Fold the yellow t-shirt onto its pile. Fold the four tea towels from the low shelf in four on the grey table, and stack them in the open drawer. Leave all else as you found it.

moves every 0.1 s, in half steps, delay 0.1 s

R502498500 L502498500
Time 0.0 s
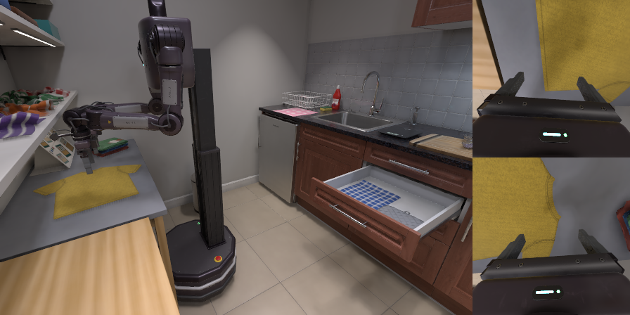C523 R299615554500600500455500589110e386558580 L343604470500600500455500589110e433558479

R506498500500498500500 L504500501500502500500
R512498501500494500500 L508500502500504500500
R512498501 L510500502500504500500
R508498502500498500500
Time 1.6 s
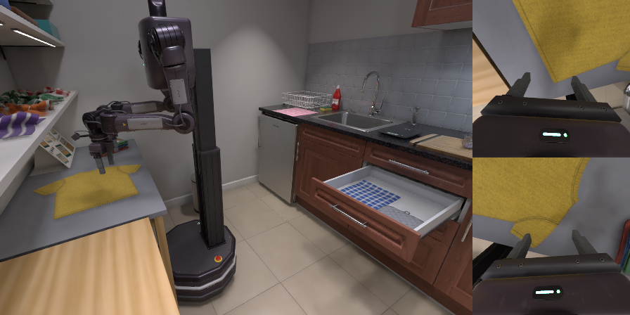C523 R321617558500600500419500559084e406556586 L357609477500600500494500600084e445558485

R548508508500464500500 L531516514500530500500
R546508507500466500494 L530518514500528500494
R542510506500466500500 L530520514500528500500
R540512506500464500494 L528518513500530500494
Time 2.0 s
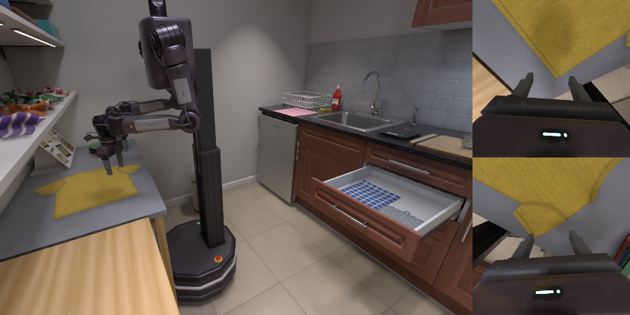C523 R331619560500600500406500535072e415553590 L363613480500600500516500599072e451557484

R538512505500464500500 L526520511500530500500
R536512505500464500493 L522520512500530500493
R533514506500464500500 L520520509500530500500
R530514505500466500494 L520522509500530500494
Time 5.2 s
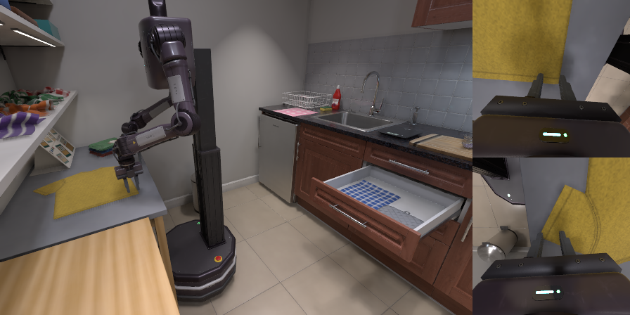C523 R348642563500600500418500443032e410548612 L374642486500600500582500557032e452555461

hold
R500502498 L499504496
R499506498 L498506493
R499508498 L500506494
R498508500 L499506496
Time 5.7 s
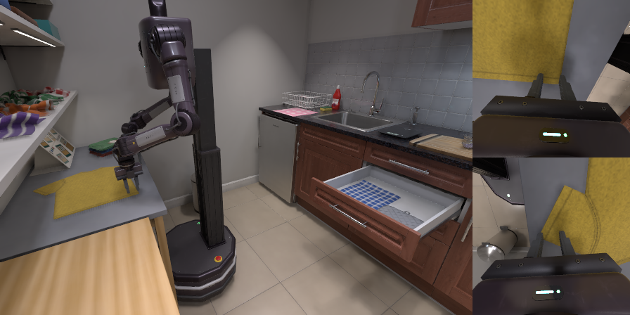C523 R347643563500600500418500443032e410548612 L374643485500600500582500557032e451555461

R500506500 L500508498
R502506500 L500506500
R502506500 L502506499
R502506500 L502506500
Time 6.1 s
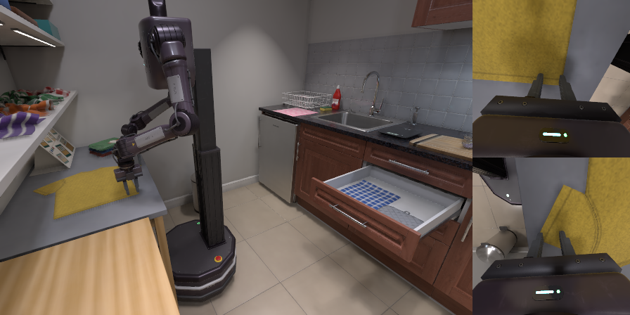C523 R347645562500600500418500443032e409549612 L373645484500600500582500557032e450555460

L502504500
R502502500 L502504500
hold
hold
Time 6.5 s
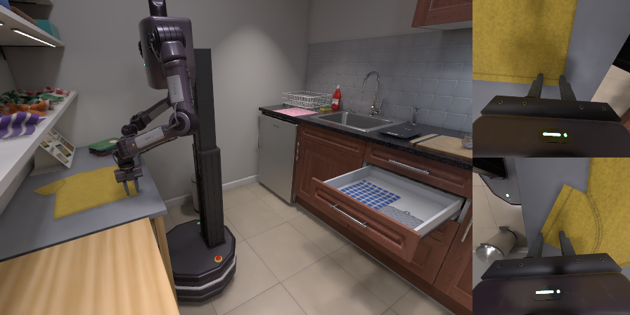C523 R347645562500600500418500443032e408549612 L373645484500600500582500557032e450555460

R500502498500500500495 L500504500500500500494
R499502498500500500490 L499502498500500500490
R497502497 L497502497
R495502495498500500490 L495504497502500500490
R497502497500500500494 L497504497502500500490
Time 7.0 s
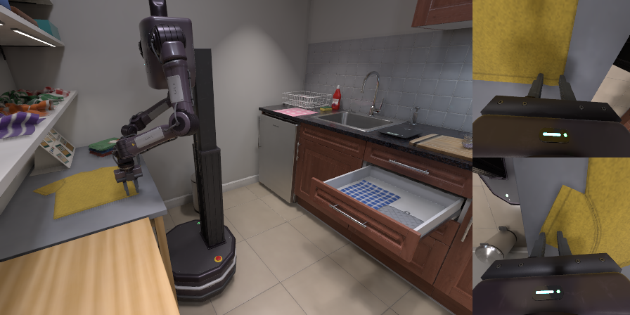C523 R346645562500600500418500443022e408549612 L373645484500600499582500557026e449555460

R497502497500500500492 L497502497500500500490
R497502497 L499502498
R497502497500500500497 L499504498500500500495
R495502497 L497504495
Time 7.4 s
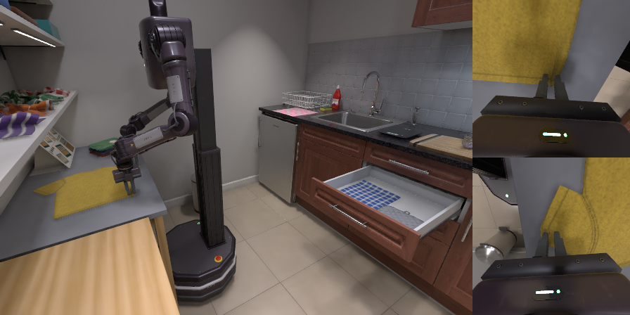C523 R346645561500600500418500443011e407550611 L372645483500600500582500557012e449555460

R495502497500500502495 L497504495500500500495
R495502495 L495504495
R497502497 L495504495
R497502497
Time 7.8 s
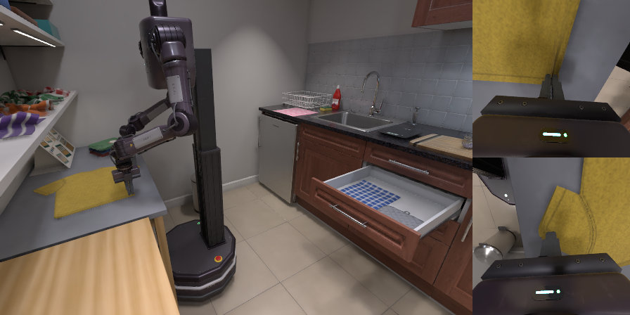C523 R345645561500600500418500443000e406550611 L371645483500600500582500557002e448555461

hold
R499502498
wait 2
R499496498
R499492498
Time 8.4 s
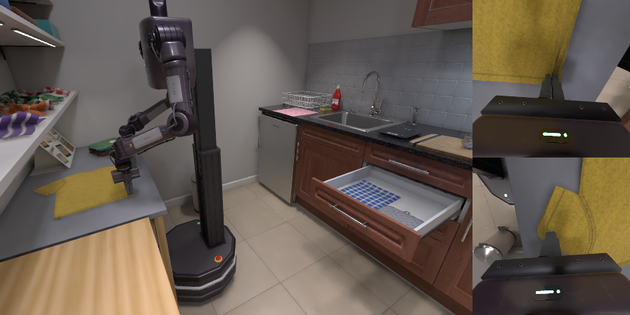C523 R344645561500600500418500443000e406550610 L371645483500600500582500557002e448555461

R500488500
R502484500500500500520
R502486499 L501504496
R503490497500500500538
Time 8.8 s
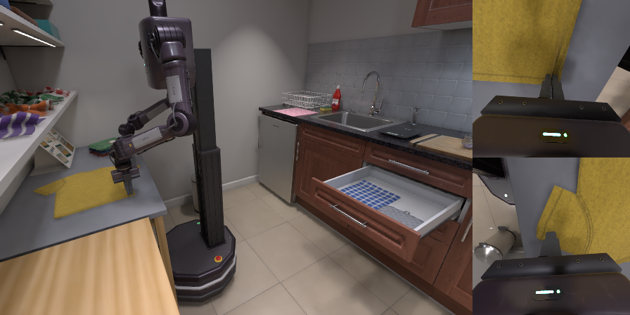C523 R344643561500600500418500443000e407550610 L371645483500600500582500557002e448555461

R503494495
R503494495500500500540
R503496495500500500535
R503498495
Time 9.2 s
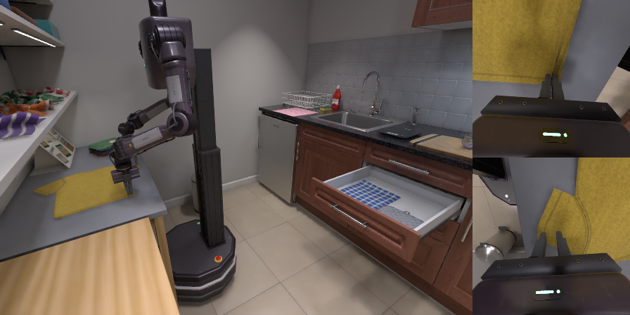C523 R344641560500600500418500443028e408550610 L371645483500600500582500557002e448555461

hold
hold
hold
R507502504
R511504507
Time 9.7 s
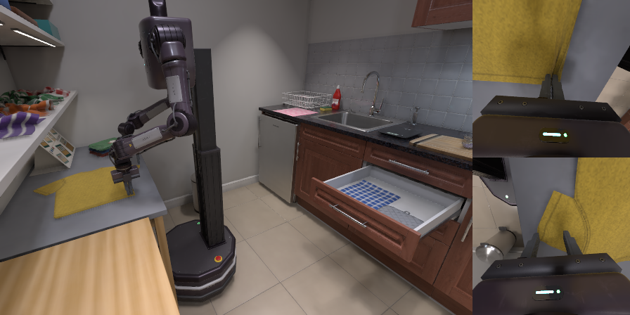C523 R345641559500600500418500443048e408550610 L371645483500600500582500557002e448555461

R511506507
R509506506
R507506504
R504508501
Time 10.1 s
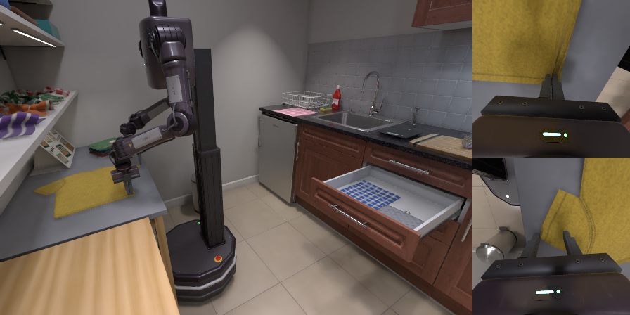C523 R346643560500600500418500443048e408549611 L371645483500600500582500557002e448555461

R502510500
R502510500
R502508500
R502506500
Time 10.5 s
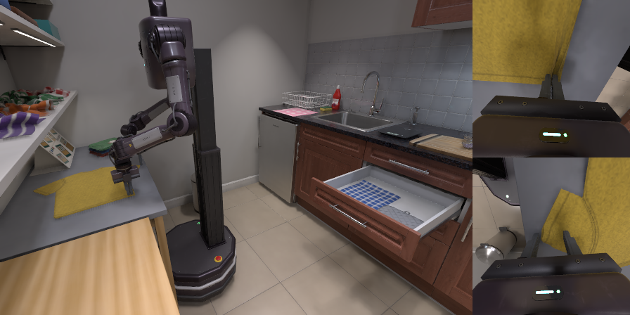C523 R347645561500600500418500443048e407549612 L371645483500600500582500557002e448555461

hold
hold
R500502500500500500494
R499502498500500500490
R497502497
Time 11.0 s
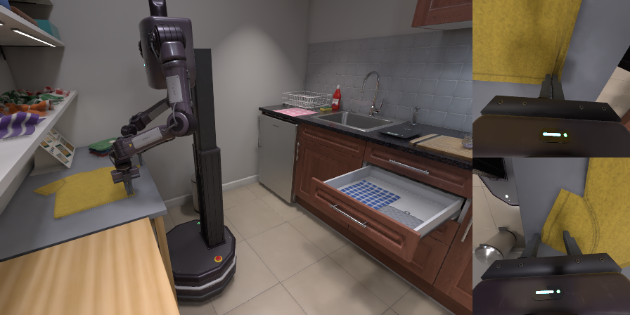C523 R347645561500600500418500443048e407549612 L371645483500600500582500557002e448555461

R497502497500500500490
R499500498500500498494
R500502498500500498492
R500502500
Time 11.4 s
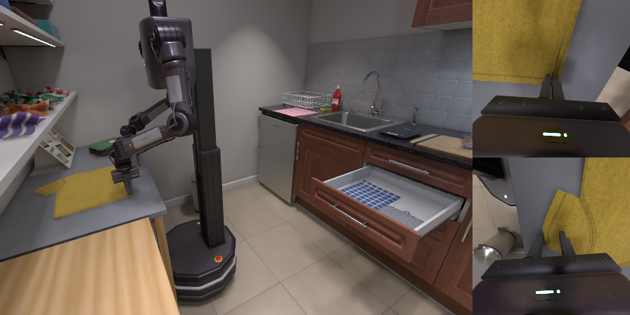C523 R346645560500600499418500443032e406550611 L371645483500600500582500557002e448555461

R500502500502500500495
R499502498
R499502498500500500494
R497502497
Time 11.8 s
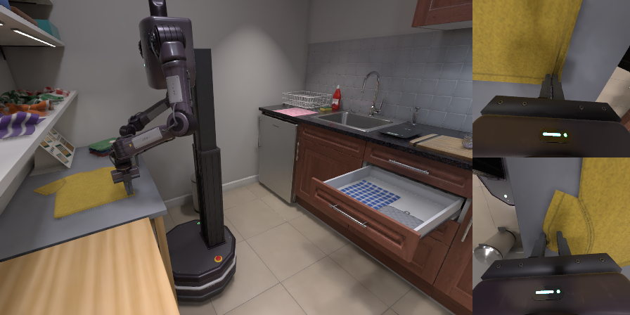C523 R345645560499600500418500443022e406550611 L371645483500600500582500557002e448555461

R498502500500500498495
R499502498
R498502500500500500497
R497502497
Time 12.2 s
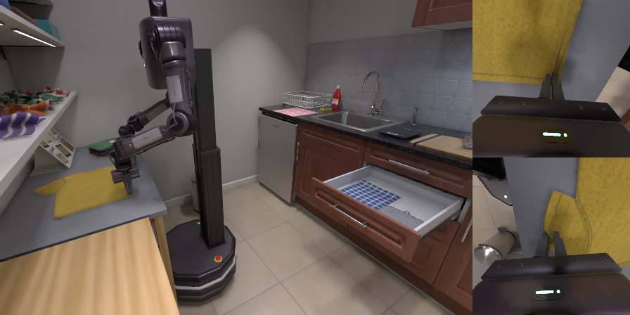C523 R344645559500600500418500443011e405551610 L371645483500600500582500557002e448555461

R499502498500500500495
R497502497
hold
hold
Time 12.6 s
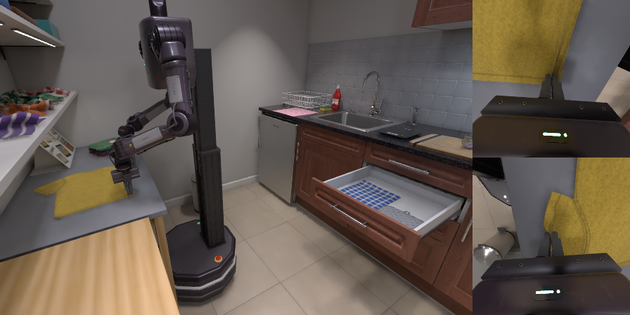C523 R344645559500600500418500443004e405551610 L371645483500600500582500557002e448555461

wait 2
R499500498 L501502496
R497496497 L501500496500500498500
R497494497502500500500
R498490500502500499500 L502498499500500498500
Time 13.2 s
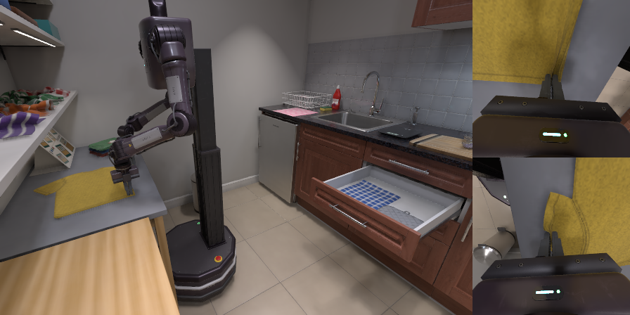C523 R343645558500600500418500443004e405551609 L370645482501600501582499557002e448556461

R500486500 L502494499503500497500
R499486498500500498500 L500492498503500495500
R497484495 L500492500503500495500
R491482494502500499500 L498490500503500495500
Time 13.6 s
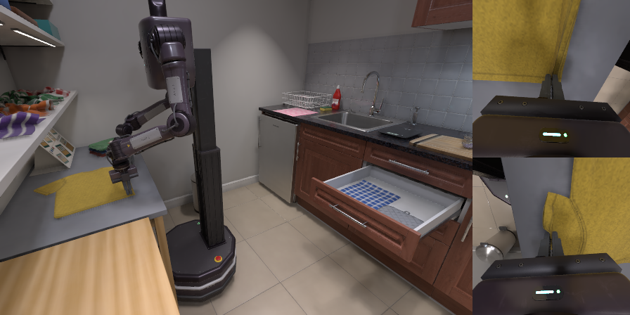C523 R342642558501600501418502443004e405551608 L370644482504600502582496556002e447556463

R490480491503500497500 L495488497503500495500
R486478490 L493488494504500493500
R481478487501500496500 L494488492504500493500
R477480484503500497500 L493490494504500493500
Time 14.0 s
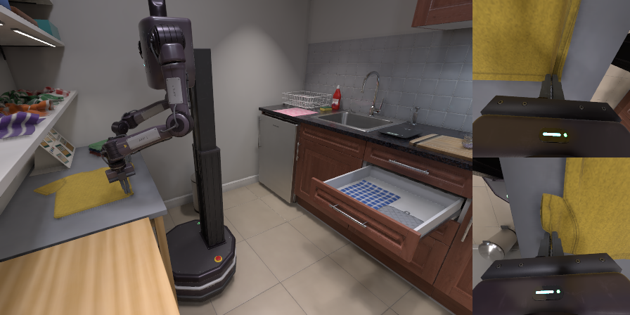C523 R339638556503600502418504443004e405553604 L369642481508599506582490556002e444557468

R474482481503500497500 L489490493504500493500
R472482481503500497500 L488488491506500493500
R469482478503500497500 L488488491506498493500
R467482477 L490490491504500493500
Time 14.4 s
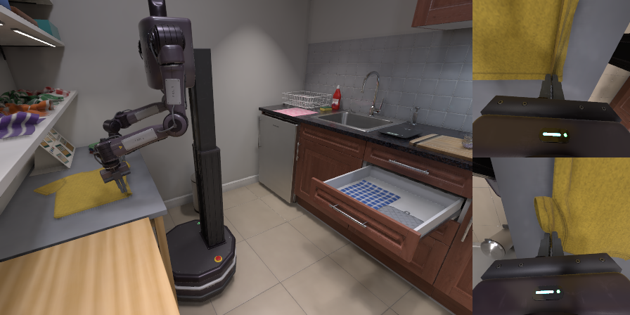C523 R333634551506600504418507443004e402556596 L366639479513599510581483556002e439558473

R465484475503500497500 L488492491504500493500
R465488475 L486492490504500493500
R463490474500500498500 L485492488504500493500
R461490474501500496500 L486492488504500493500
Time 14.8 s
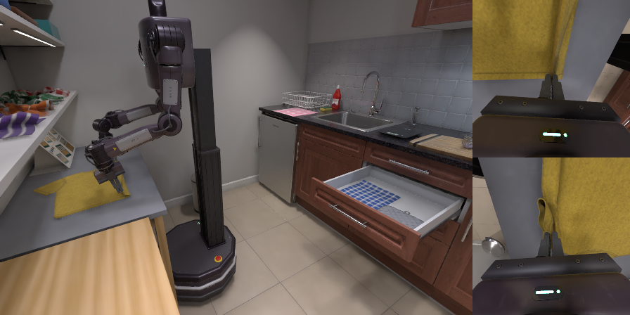C523 R325631545508599506418510443004e395558588 L363638477519597513580477555002e432558477

R459492473503500497500 L486494490504500493500
R463496474502500499500 L486496490506500493500
R479498484 L491498494
hold
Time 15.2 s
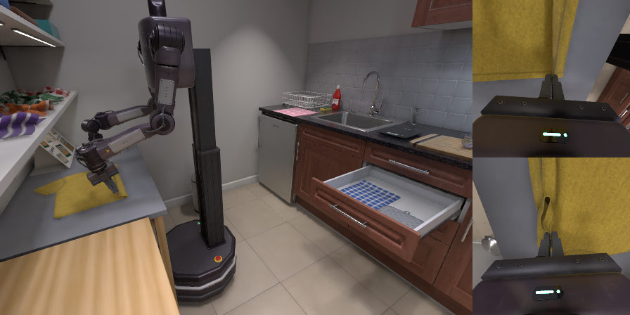C523 R316630540510599507418513443004e385558581 L359637474524596517579471554002e424557478

hold
hold
hold
hold
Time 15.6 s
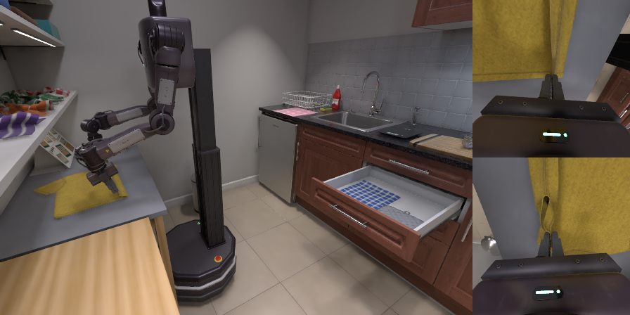C523 R316630540510599507418512444004e384558581 L359637475524596517579471554002e423557478

R498500500
hold
hold
hold
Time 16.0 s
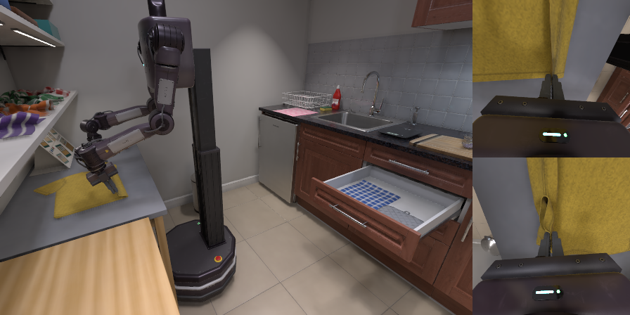C523 R316630539510599507418512444004e384558581 L359637474524596517579471554002e423557478

hold
hold
hold
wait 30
R485500488500500498500 L493498494503500497500
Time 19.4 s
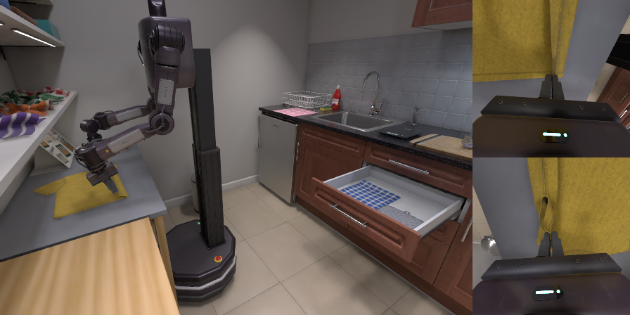C523 R316630539510599507418512444004e384558581 L359637475524596517579471554002e423557478

R467500475503500497500 L486498488504500493500
R460500471503500497500 L483498487504500493500
R461502474503500497500 L484500490504500493500
R465504477 L488500491506500493500
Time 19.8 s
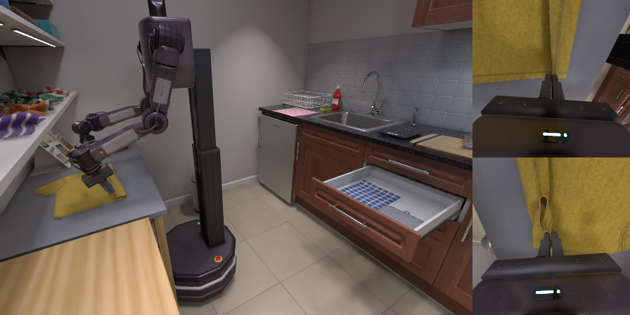C523 R308631534513599509419515444004e376557577 L356637472528594519577466554002e417555476

R469504478500500498500 L490500491506500493500
R470506480501500496500 L490502491503500495500
R472510481503500497500 L490502491503500495500
R474514481 L492504492504500493500
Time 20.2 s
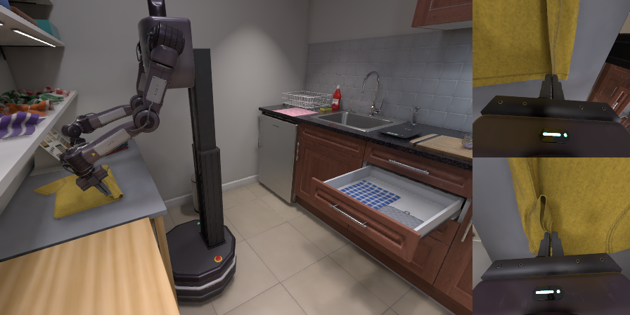C523 R301632529515598510419518444004e365554571 L353638470533592523575460552002e410552473

R476514481502500499500 L491506494506500493500e456474470
R479514486 L493506494506500493500
R485514488500500498500 L495504495504500493500
R490514491501500496500 L499504498503500495500
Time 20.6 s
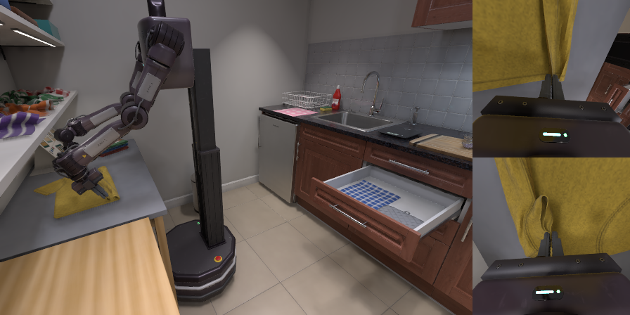C523 R295636525517598512419521444004e355549567 L351639469538588527573453550002e402548467

R493512494 L500504500503500495500
R497512497502500499500 L500504500503500497500
R499510498 L500504500503500497500
R500506500 L502504499503500497500
